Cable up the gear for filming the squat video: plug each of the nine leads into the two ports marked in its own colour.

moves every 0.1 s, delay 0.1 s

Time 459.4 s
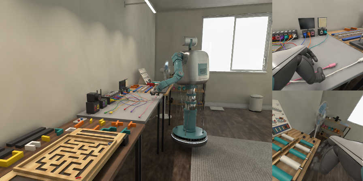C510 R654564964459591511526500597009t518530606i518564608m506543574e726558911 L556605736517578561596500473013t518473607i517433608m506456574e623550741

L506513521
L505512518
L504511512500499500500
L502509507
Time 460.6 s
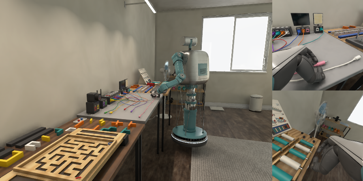C510 R654564964459591511526500597009t518530606i518564608m506543574e726558911 L559611744517578561596500474008t518470607i518437608m506456574e628555746

L500502500t499498500i500505500
Lt499497500i500505500
Lt499496500i500505500
Lt499496500i500505500
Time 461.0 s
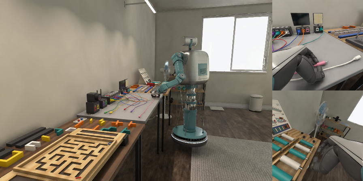C510 R654564964459591511526500597009t518530606i518564608m506543574e726558911 L559611744517578561597500474003t518468607i518443608m506456574e628555746

Lt499498500i500501500
Lt500492496i502508496m500500499
Lt501483490i503515490m500500497
Lt502478486i504520485
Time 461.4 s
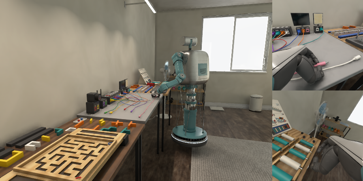C510 R654564964459591511526500597009t518530606i518564608m506543574e726558911 L559611744517578561597500474001t519466606i519445608m506456574e628555746

Lm500500497
L500500500m500500497
L500496500t502478486m500500497
L500491500i504521485m500500497
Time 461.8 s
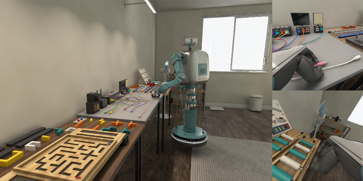C510 R654564964459591511526500597009t518530606i518564608m506543574e726558911 L559611744517578561597500474000t519465606i519445608m506456570e628555746

L500487500t501482489i503518488m500500497
L500484500t501486492i503515491m500500497
L500485500t500490494i502511493m500500497
L500489500m500500497
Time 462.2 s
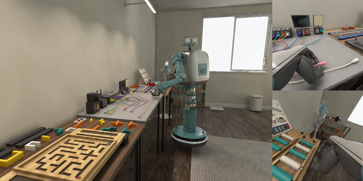C510 R653564964459591511526500597009t518530606i518564608m506543574e726558911 L559605745517578561597500474000t519465607i519445609m507456565e631554745

L500493500
hold
Li502511494m500499499
hold
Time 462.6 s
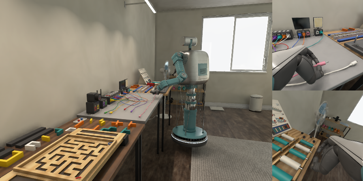C510 R653564964459591511526500597009t518530606i518564608m506543574e726558911 L559603745517578561597500474000t518466606i519445608m507456563e631553744

hold
hold
hold
L498498500501499500500
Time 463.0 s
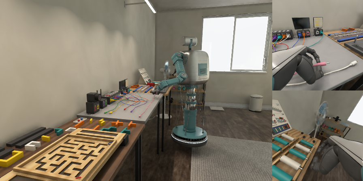C510 R653564964459591511526500597009t518530606i518564608m506543574e726558911 L559603745517577561597500474001t518466607i523445609m507455563e631553744

L496495501502497500500
L494490502504494500500t502488494i498511493
L491486503506491500500
L488481505509489500500
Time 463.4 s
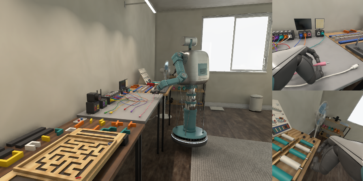C510 R653564964459591511526500597009t518530606i518564608m506543574e726558911 L556599745512574566598501482001t518466607i519445609m507455563e632554745

L486479505510487501500
L485480505509485502500
L485482506508485502500
L485485507508485502500
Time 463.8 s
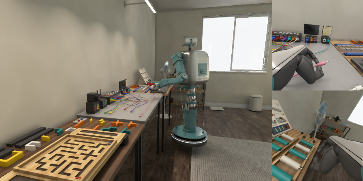C510 R653564964459591511526500597009t518530606i518564608m506543574e726558911 L550591748498566575600504500001t518466607i519445609m507455563e635556749

L484488507507484503500
L483489506506484504500
L484489506505484504500
L483490507505484504500
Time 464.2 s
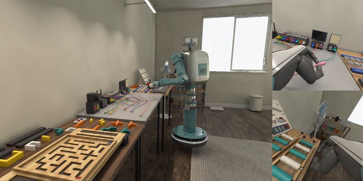C510 R653564964459591511526500597009t518530606i518564608m506543574e726558911 L541585751474557578596507526001t518466607i519445609m507455563e638561755

L483491507505484504500
L483493507503484503500
L482496507501483503500
L481498507499483502500
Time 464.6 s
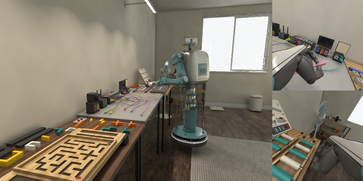C510 R653564964459591511526500597009t518530606i518564608m506543574e726558911 L534582753456552574588509546001t518466607i519445609m507455563e640565764

L481501508498483501500e503506515
L481502508497483501500e502505513
L481503508496482501500e496508520
L480502508496482501500e488513531
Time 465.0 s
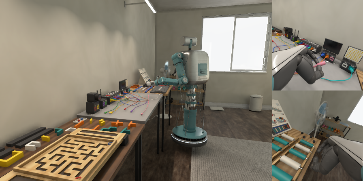C510 R654564964459591511526500597009t518530606i518564608m506543574e726558911 L525582756438553558574513566001t518466607i519445609m507455563e640568771

L479503508496482500500t502488493e481515541
L479504508496482499500e476513548
L479504508496482499500t503485492i503513492e472509552
L479506508495483497500t502483490i503515490e468505552
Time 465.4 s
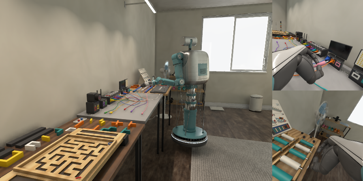C510 R653564964459591511526500597009t518530606i518564608m506543574e726558911 L516583759426555538554517582001t518466607i519445609m507455563e630573790

L478510508494484495500t503481489i504517489e465500550
L476513509493485492500t502480487i504518487e462495546
L475516509492486490500t503478486i505520485e461490542
L474518510491486489500e459486537
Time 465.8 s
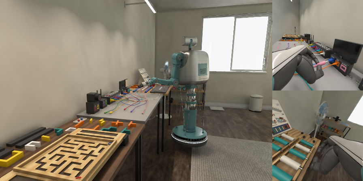C510 R653564964459591511526500597009t518530606i518564608m506543574e726558911 L506588762424564516536521591000t519465607i519445609m507455563e614572809

L473518510492486488500e458482533
L474517509493488489500e457478530
L476516508494490490500e459476524
L479515507496492492500
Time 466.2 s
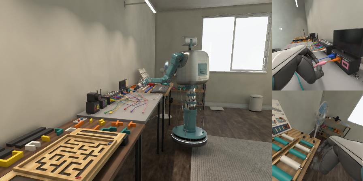C510 R653564964459591511526500597009t518530606i518564608m506543574e726558911 L494597765436576494522526594000t519465607i519445609m507455563e597563822

L482513506497495495500
L486511504498497497500t503479487i505519486
L489508503499499499500t502483490i504516489m500499499
L492505502t502487493i503512493m500499498
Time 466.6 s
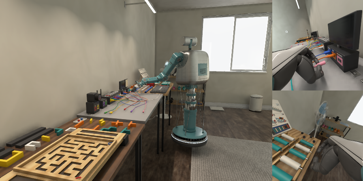C510 R653564964459591511526500597009t518530606i518564608m506543574e726558911 L488602767440579488518527594000t519465607i519445609m507455563e588559821

L496503501t501489494i502510494m500500499
L498502500
Lm500500501
hold
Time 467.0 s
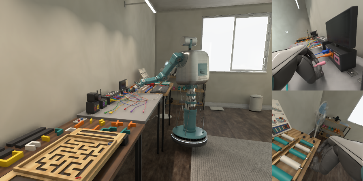C510 R654564964459591511526500597009t518530606i518564608m506543574e726558911 L486603768440579489518528594001t519465607i519445609m507455561e587559820

hold
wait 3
L498500501
L496500502500501499500
L492500503500502499500
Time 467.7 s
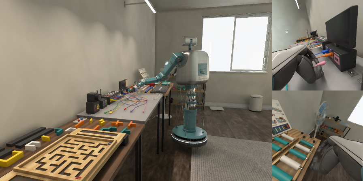C510 R653564964459591511526500597009t518530606i518564608m506543574e726558911 L486603768440579489518528594001t519465607i519445609m507454562e587558820

L490500503500502499500
L490500503500502500500
L491500503500502500500
L492500503
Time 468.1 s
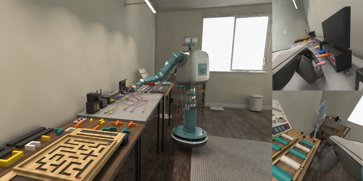C510 R653564964459591511526500597009t518530606i518564608m506543574e726558911 L482603769440580490521528594001t519465607i519445609m507454562e584557818

L493500502500501500500
L494499501500501500500
L496499501500502500500
L496498501
